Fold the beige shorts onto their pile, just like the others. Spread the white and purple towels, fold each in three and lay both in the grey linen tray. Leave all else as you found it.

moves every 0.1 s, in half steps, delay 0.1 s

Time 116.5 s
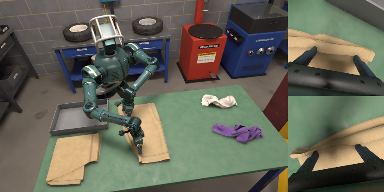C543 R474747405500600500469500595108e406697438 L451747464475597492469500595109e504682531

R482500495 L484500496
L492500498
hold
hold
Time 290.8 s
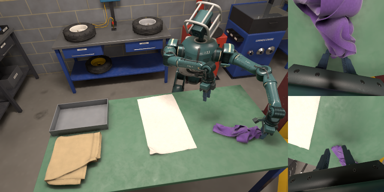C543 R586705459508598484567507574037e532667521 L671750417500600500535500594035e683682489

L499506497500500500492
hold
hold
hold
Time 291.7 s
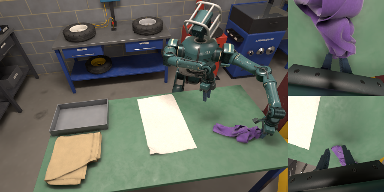C543 R586705458508598484567506574037e532667521 L671750416500600500535500594021e683682489

hold
hold
L501506498
L501506498500498500495
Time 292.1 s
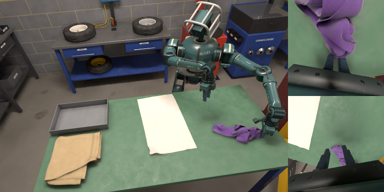C543 R586705458508598484567506574037e532667521 L671750416500600500535500594013e683682489

hold
hold
hold
L500506500500500500495
hold
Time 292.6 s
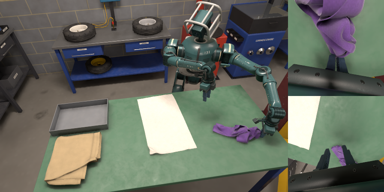C543 R586705458508598484567506574037e532667521 L671750416500600500534500594006e682683489

L500504500
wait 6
L500506500
hold
hold
R501498498 L500502500
R501488498e500486500 L500492500e504486502
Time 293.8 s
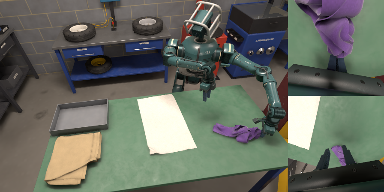C543 R586705458508598484567506574037e532667521 L671750416500600500534500594003e683682489

R500472500e500470500 L500476500e504470502
R499458502e500460500 L500458500e502458501
R499450502e502456501 L500446500e502454501
R500450500e504454502 L500448500e502454501
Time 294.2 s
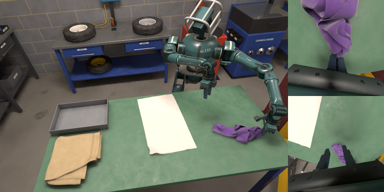C543 R586697458508598484567506574037e532661521 L671744416500600500534500594003e683677489

R500456500e502460501 L500458500e502460501
R500462500e500462500 L500462500e502462501
R500464500e500462500 L501462498e502460501
R500462500e500462500 L500462500e502460501
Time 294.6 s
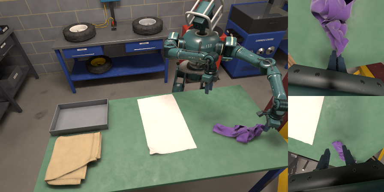C543 R586688458508599485567506574037e532652521 L671734416500600500534500594003e683668489

R498460499e500460500 L500462500e502460501
R500460500e500460500 L500460500e502460501
R500462500e500460500 L500460500e500460500
R500466500e498462499 L500466500e500462500
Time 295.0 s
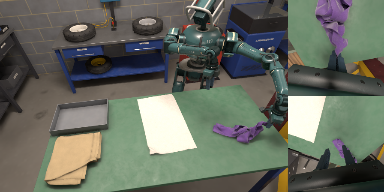C543 R586679458508598484567506574037e532643521 L671725416500600500534500594003e683659489

R500474500e496468498 L501476498e500466500
Re496484498 L500490500
L500498500
hold
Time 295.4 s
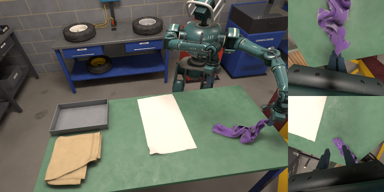C543 R586675458507599484567507574037e532637520 L671721416500600500534500594003e683652489

hold
R500498500
hold
hold
hold
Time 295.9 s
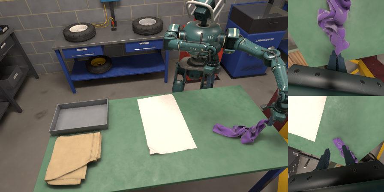C543 R586675458508599484567506574037e532637520 L671721416500600500534500594003e683653489

R496502507498500499500 L500484504497500501500
R492502514496500495500 L498468508496500500500
R489502519494500494500 L497458510495500497500
R488504521494500494500 L496456511495500497500
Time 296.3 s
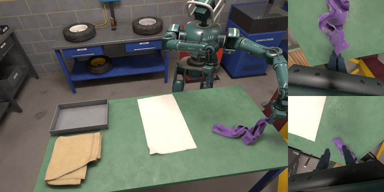C543 R585675460510598482568507573037e528637521 L671716417500600498534502594003e685650491

R490506522494502494500 L497452514494500499500
R489506524495502493500 L498450517494500499500
R488504525493500492500 L495446518494500499500
R486506526493500492500 L494444519494500499500
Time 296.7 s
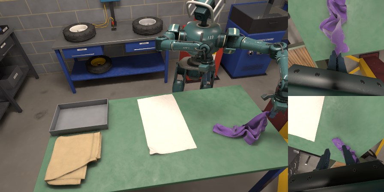C543 R583677465514596478569507573037e519639523 L670706421502600493535506594003e691644495

R487506527492500493500 L492444523494500499500
R487506527490500492500 L493444526493500496500
R487506527491502491500e455504523 L492446527492500498500
R487508527491502491500 L490448531492500498500e522476526
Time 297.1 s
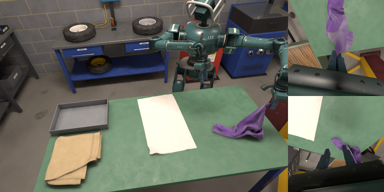C543 R580678471519594472569508572037e508641527 L669695425503599489535510593003e697639500

R489508528493500492500 L489450533492500498500
R490508531492500493500 L491454534494500499500
R490508531 L489456537495500497500
R490508531 L487458541495500497500
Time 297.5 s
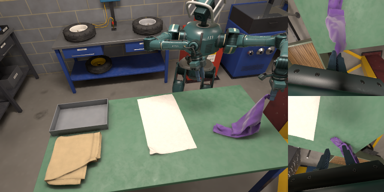C543 R578680478525591465570508571037e500642532 L666683433505598482535515592003e702634506

R490510531 L486458542494500499500
R492510532 L484458546496500500500
R493510530 L480458548496500498500
R491510529 L481460551495500497500
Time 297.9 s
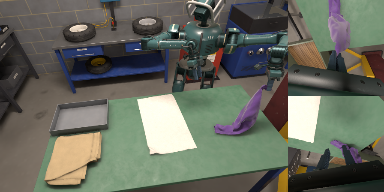C543 R576682485525591466570508571037e495643535 L662674443506597478535519592003e706632511

R491510529 L480462553494500499500
R491510529 L479464555496500500500e511486522
R492508527 L479466555496500500500
R492508527 L478468556496500498500
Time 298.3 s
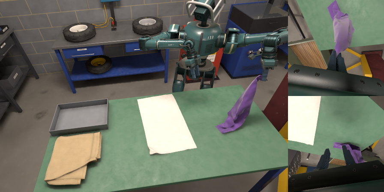C543 R574684491525591466570508571037e491644538 L658666455507596474536522591003e709630516

R493508526 L477470558496500498500
R493510526 L476472560496500500500
R494510524 L476476560494500499500
R495508522 L475480557
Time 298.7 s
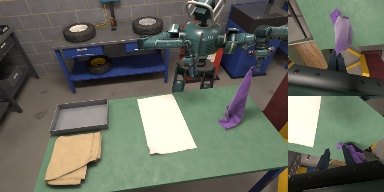C543 R572686497525591466570508571037e488645541 L653659468508595470536525590003e711628519

R495508522 L476480555496500498500
R494508519 L476482555496500498500e498480512
R495506518e491496511 L477486554496500500500e497478514
R496506516 L478488552
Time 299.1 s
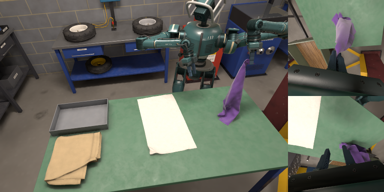C543 R571688502525591466570507571037e486646543 L648655480510594467536528589003e710625521

R498506517 L480490548498500499500
R497506514 L482492545496500498500
R496506511 L484494541
R497504510 L484496537497500501500
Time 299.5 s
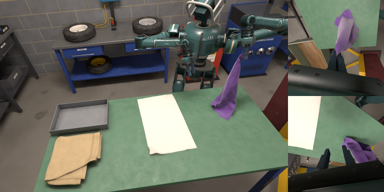C543 R570689505525591466570507571037e485646545 L643653490511593464537530588003e709621523

L490498522
L497500505500500500500
L500500500
hold
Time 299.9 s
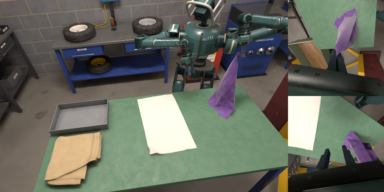C543 R570689506525591466570507571037e484646546 L642653494511593464537530588003e708619524

hold
hold
hold
hold
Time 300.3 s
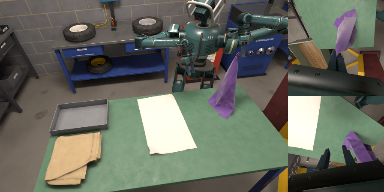C543 R570689506525591466570507571037e484646546 L642653494511593464537530588003e708619524

hold
L499500497
R498500499 L496500495 B499500502
R495500497500502500500 L493500492500502500500 B497500504
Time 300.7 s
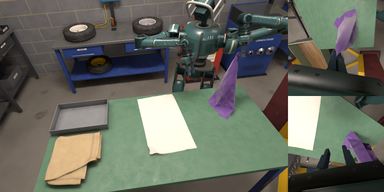C543 R570689506525591466570507571037e484646546 L642653494511593464537530588003e708619524

R491500495 L492498489 B496499506
R489500494500504500500 L489498487499504502500 B495499507
R486502492500504500500 L485500482497506501500 B494499509
R483502489500504500500 L482500479498506499500 B492499511
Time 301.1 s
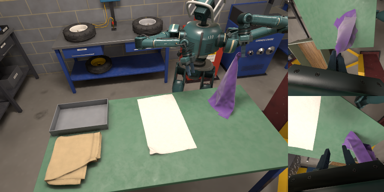C543 R570690506525591466570507571037e484646546 L641652494510593464537530588003e708618526

R482500488500506500500 L480500475500504500500e482486490 B491498513
R480498487500506500500 L476500473500506500500e481486489 B490498515
R478500486500506500500 L475498470500508500500e480488487 B489498517
R476500485500508500500 L473500467499508502500 B488498518
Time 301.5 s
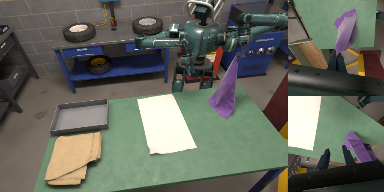C543 R570690506525591466570507571037e485647548 L641653494511593464537530588003e707616531

R475500484500508500500 L472500464499508502500 B487498519
R473500483500508500500 L468500462500508500500 B487497520
R471500482500508500500 L467498461500508500500 B486497521
R469500481500508500500 L465498460497508501500 B485497521
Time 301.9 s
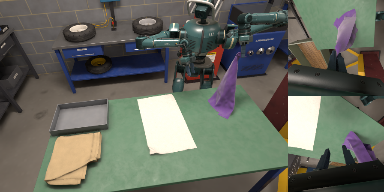C543 R570690506525591466570507571037e485648549 L641653494511593464537530588003e706614538

R469500481500510500500 L465500460497510501500 B485497522
R468498480500510500500 L464500457500510500500 B485497523
R466500479500510500500 L463500455500510500500e463490475 B484497524
R468500480500510500500 L463500455500510500500 B484497524
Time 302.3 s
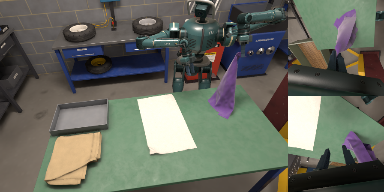C543 R569690506525591466570507571037e486649551 L641652494511593464537530588003e702612545

R469500481499510502500 L462500456499510502500 B484497524
R467500477499510502500 L462500456499510502500 B484497524
R466500479500510500500 L462500456500510500500 B484497523
R468500480498510499500 L464500457498510499500 B484497523
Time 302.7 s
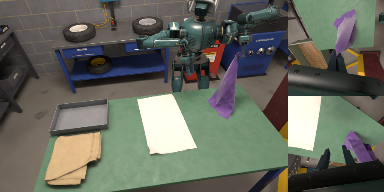C543 R570690506525591466570508571037e487650552 L641653494510593464537530588003e698611554

R469500481498508499500e487498516 L464500457497508501500 B484497523
R471500482500508500500 L466500458499508502500 B485497522
R471500482500508500500 L467498461500510500500 B486497521
R471500482500508500500 L468500462500508500500 B487498520
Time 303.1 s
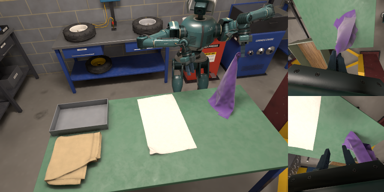C543 R570689506525590466570507571037e487650555 L641652494510593464537530588003e693611561

R473500483500508500500 L470500463500508500500 B487498519
R476500485500508500500 L474500468497508501500 B488498518
R478500486500506500500 L475500470497506501500 B489498516
R480500487500506500500 L476500473500506500500 B490498515
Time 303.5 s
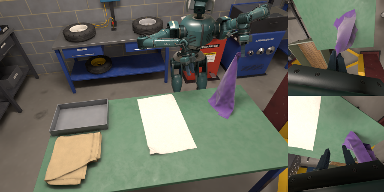C543 R570689506525590466570507571037e488651556 L641652494510592463537531588003e689612566

R483502489500506500500 L480500475500506500500 B491498513
R485500490500504500500 L482500479 B492499512
R487500491500504500500 L485500482500504500500 B493499510
R490500492 L490500485 B495499508
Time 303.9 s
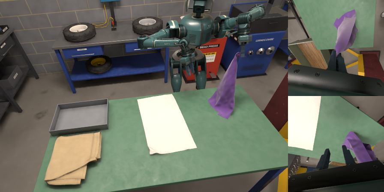C543 R570690506526590466570507571037e488652557 L641652494511593464537530588003e685613570

R491500495500502500500 L492500489500502500500 B496499506
R493500496500502500500 L493500492 B497499504
hold
L498500499
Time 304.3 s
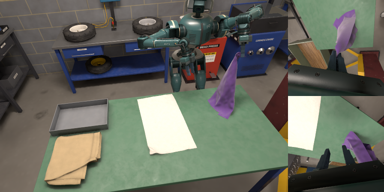C543 R570690506526590466570507571037e488652557 L641652495511593464537530588003e682614571

hold
hold
hold
hold
hold
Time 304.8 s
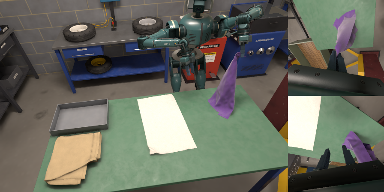C543 R569690506525590466570507571037e488652557 L641652494511593464537530588003e682614571

hold
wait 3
R500504504497498496500 L496500503499496502500
R502508508493498492500 L494500503498494504500
R503508511491498488500 L492502507500492504500
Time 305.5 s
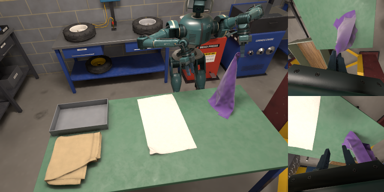C543 R570690507527589465569507572037e488652558 L641653495511593464535531589003e682614571

R504510514492496486500 L492502507500490504500
R505512516490496485500 L490502506499490506500
R504510518488496484500 L489502508499488506500
R504512518487494482500 L489502508499486506500
